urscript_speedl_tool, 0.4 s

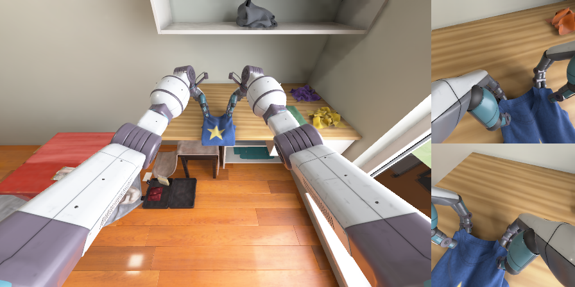R 82 508 742, -34 83 -43, -1 46 89, 28, tips 21 33 153, 30 82 154, 6 82 154. L -54 507 740, 34 83 -44, -1 -46 -89, 29, tips 22 -33 153, 30 -83 154, 5 -83 155. Base. Head 0 46. Camera 1350, 0 72 69, 100 0 0

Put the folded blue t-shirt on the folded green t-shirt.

speedl(in_tool([0.004, 0.022, -0.009, -0.08, 0.00, -0.03]), a=5) # right
rq_move(194) # right
set_thumb([0.000, 0.000, 0.000]) # right
set_index([0.000, 0.000, 0.000]) # right
set_middle([0.000, 0.000, 0.000]) # right
speedl(in_tool([0.003, -0.019, -0.010, 0.07, 0.02, 0.04]), a=5) # left
rq_move(194) # left
set_thumb([0.000, 0.000, 0.000]) # left
set_index([0.000, 0.000, 0.000]) # left
set_middle([0.000, 0.000, 0.000]) # left
set_base([0.000, 0.000, 0.000])
set_head([0.00, 0.00])
